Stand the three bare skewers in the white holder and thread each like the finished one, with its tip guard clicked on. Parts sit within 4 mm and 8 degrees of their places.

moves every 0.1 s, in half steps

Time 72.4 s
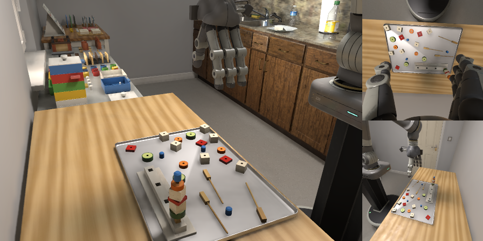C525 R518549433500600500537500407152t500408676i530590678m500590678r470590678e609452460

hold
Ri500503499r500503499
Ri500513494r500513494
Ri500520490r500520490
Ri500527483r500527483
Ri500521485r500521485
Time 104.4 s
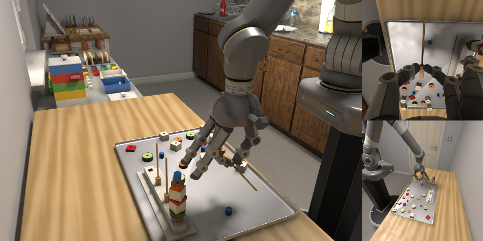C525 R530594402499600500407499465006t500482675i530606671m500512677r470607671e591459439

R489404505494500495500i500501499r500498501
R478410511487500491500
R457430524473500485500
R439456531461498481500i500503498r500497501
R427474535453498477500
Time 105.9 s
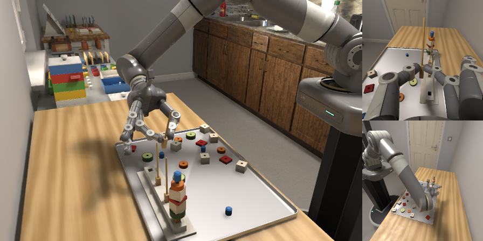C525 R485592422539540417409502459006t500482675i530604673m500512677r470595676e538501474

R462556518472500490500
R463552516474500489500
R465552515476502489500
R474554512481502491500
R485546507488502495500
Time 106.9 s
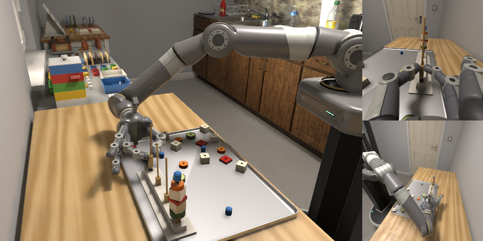C525 R476608426541516410409500459006t500482675i530604673m500512677r470595676e528541485

R498516501
R498516499
R499512498
R500510500
R500510500
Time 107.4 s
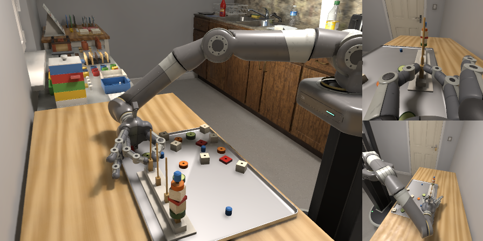C525 R475612426541516410409500459006t500482675i530604673m500512677r470595676e528545484

R500508500
R500506500
R501506502505500503500
R501506502512500505500
R499506502514500504500
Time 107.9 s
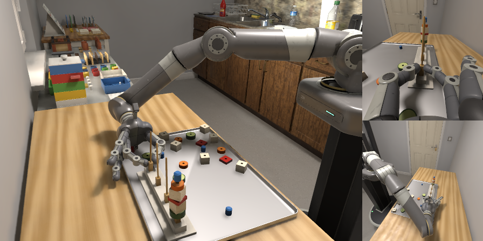C525 R475614426541521411409501459006t500482675i530604673m500512677r470595676e528544484

R499508504514498504500t500508497i500503498m500490496r500499500
R499508504512500505500t500503499i500501499m500496499r500499500e498476488
R499506502510500505500t500499500i500501500m500501500r500501500e502474485
Rt500497500m500502500r500501500
R500502500502500501500t500496500i500502499m500503499
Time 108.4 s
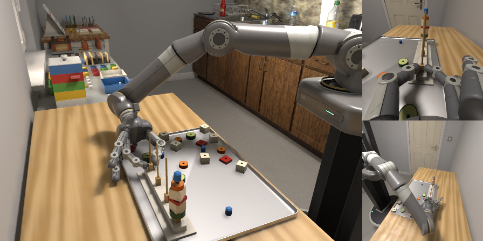C525 R475616427540530413409501458010t500480675i530604673m500514677r470596676e528538481

R500502500
Ri500504498m500504500r500505497
Ri500511492m500504501r500516491
Rt500499501i500508494m500504501r500517490
R495492512t500491501i500513490m500511501r500516490
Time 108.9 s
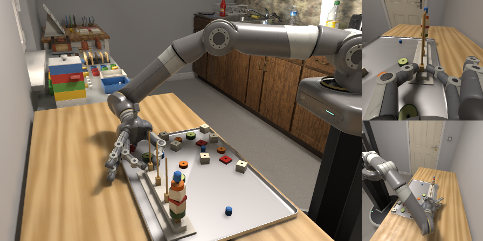C525 R475616427540530414409501458018t500478675i530610669m500519678r470611668e528538481

R486480536t500487501i500512491m500514501r500513491
R478466557t500489500i500510492m500511500r500511492
R474456571501500498500i500505496m500506500r500507494
R480452563514504491500i500506495
R495456537532512482500r500502498
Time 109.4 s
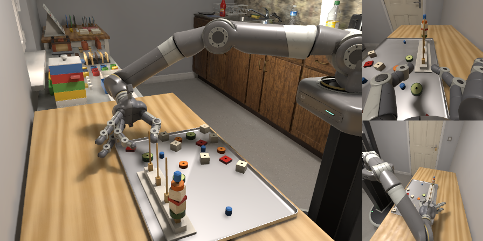C525 R469606443539536415408509462043t500466676i530623659m500532678r470621661e529538487

R514462510545518476500r500503497
R525474486551522474500
R530482474553526473500r500505496
R531484472553530475500e535392403
R533486471552532480500r500504497
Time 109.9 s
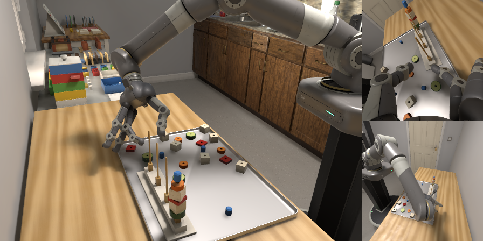C525 R476600439531565431410543499043t500465676i530623658m500532678r470625657e535506470

R534492469552536480500r500501499
R532498469551540482500
R532504469550542485500
R534510467548544487500
R534516467546546492500r500502498
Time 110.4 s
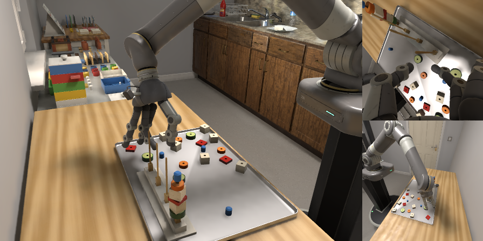C525 R486602430519588457428543555043t500465676i530623658m500532678r470623659e550487442

R532522469544546495500
R532526469543548497500e563492397
R532530467540550500500e566504396
R532532467539550505500r500503497
R530532470535548506500
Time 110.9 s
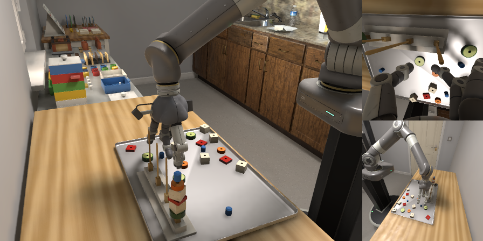C525 R494610423505599487466514593043t500465676i530623658m500532678r470623659e568485415

R526526475530540508500
R519520481521530508500
R512510490512516505500
R503504497
hold
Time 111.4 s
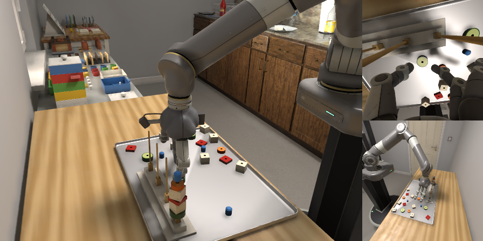C525 R497613420500600500484500599043t500465676i530623658m500532678r470622659e579490401

hold
R502518499
R501536502
R499536502
R500526500t500504500m500496500r500502498
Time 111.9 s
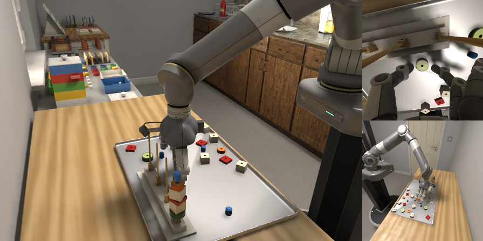C525 R497620420500600500484500599043t500465676i530623658m500532678r470622659e576493400

R502518499t500505500m500495500
R500514500m500495500
R500508500t500505500m500495500r500503497
Rt500504500m500495500
Rt500501500m500499500
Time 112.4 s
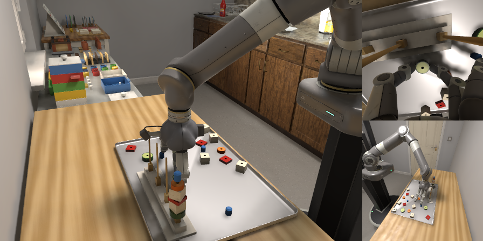C525 R497622420500600500484500599033t500471676i530623658m500527678r470621660e575495400

Rt500502499i500500499m500495498r500502498
R500500500i500497502r500499500
R500476500t500503500i500496503m500495499r500498501
R499448496500504500500i500498501r500499501
R498424488500514500500t500503499i500501499e531474499
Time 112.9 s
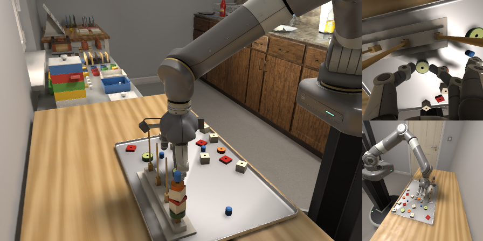C525 R497614419500600500487500599032t500471676i530613666m500526678r470615665e577492401

R497412478499526498500e536476493
R495410470499534498500
R494412468500540500500i500504497r500499500
R493412464500544500500
R491412459499546498500
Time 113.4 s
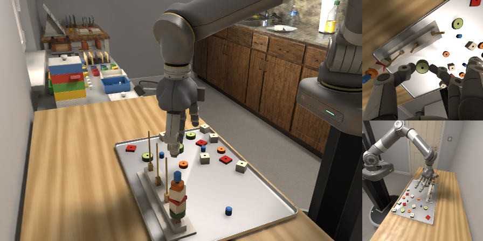C525 R496589410500600499523501597031t500471675i530615666m500526678r470616664e587486399

R492424454501552498500r500495503
R491436450502560499500
R490454447500564500500
R490472447498564499500
R489492449499562498500e498550467
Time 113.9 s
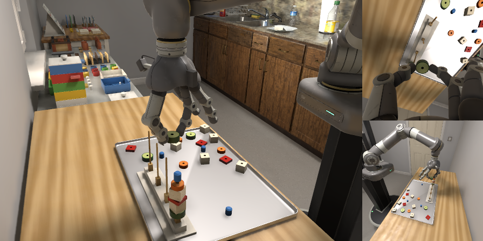C525 R493575397500600500574500568031t500471675i530615665m500526678r470611667e591491393

R490506449500560500500
R493512456500550500500
R495512470500536500500
R496508487498520501500
hold
